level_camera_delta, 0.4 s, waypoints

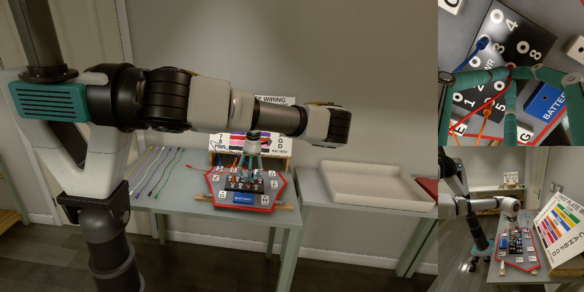R 144 620 884, 0 100 1, -15 0 -99, 4, tips 0 -9 201, 6 3 199, -8 4 199. Base. Camera 1549, 1 46 89, 100 -2 0

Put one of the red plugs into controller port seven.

R499481500500500500506t500497500i503502500m497502500 B500500500
